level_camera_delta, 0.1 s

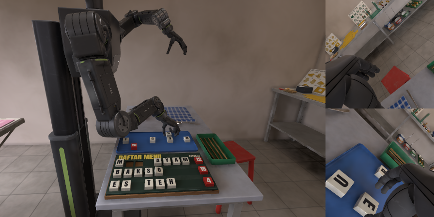R 54 436 842, 0 100 0, 99 0 12, 45, tips 13 11 105, 20 68 105, 5 68 105, -8 34 55, -18 33 50. L 78 12 1014, 0 100 0, -99 0 -11, 81, tips 13 10 103, 18 -89 104, 3 -90 105, -11 -90 102, -24 -88 86. Base. Camera 482, 1 32 95, 100 -3 0

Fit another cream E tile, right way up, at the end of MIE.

R500508500500500500499t500501500i500499500m500499500r500500499l500500500 L500500500500500500500 B500500500
